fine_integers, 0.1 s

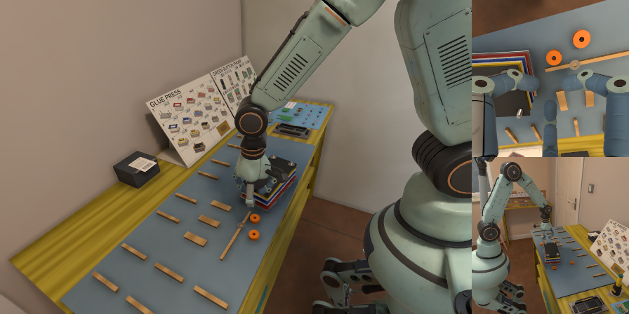R 367 115 105, 0 0 -100, 67 74 0, 32, tips 0 -24 133, 21 11 133, -21 12 133. Base. Camera 160 536 575, 43 -70 -58, -87 -49 -5
36678,11505,10519,11359,29260,-65,3206,0,-2413,13258,2068,1140,13287,-2112,1212,13289,0,0,0

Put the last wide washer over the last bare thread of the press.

37563,14381,8119,16252,26817,50,3249,0,-2325,13260,2142,1174,13290,-2118,1225,13282,-1,-2,0
